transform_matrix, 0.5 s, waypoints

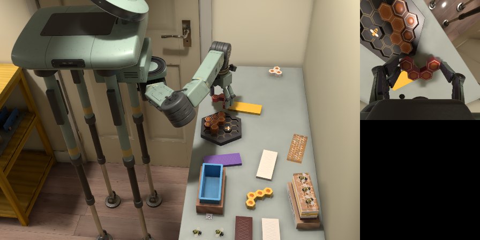R 510 28 75, 0 0 -100, -70 71 0, 93. Base. Camera 506 -1365 1242, -9 73 -68, 100 7 -6
matrix: -0.711 -0.704 0.003 0.510 -0.704 0.711 -0.004 0.028 0.001 -0.005 -1.000 0.075; gripper: 0.093
base: 0.000 0.000 0.000

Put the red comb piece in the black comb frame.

matrix: -1.000 -0.029 0.002 0.499 -0.029 1.000 -0.001 -0.024 -0.002 -0.001 -1.000 0.074; gripper: 0.088
